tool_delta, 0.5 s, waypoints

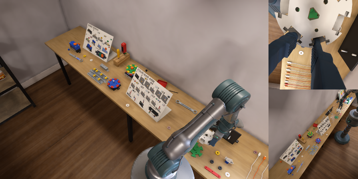R 527 1171 543, 1 100 0, 71 -1 70, 35. Base. Camera 2235, -1 77 64, 100 1 0

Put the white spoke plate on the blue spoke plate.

R511500498500501499465 B500500500
